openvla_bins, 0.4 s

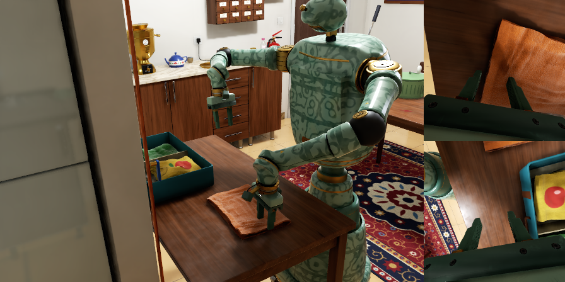R 51 -71 1539, 13 96 25, -88 22 -41, 50. L 173 256 1191, 2 89 45, -43 -40 81, 49. Base. Camera 1520, -5 -92 -38

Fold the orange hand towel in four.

128 128 128 128 128 128 116 129 146 136 128 128 128 114 128 128 128
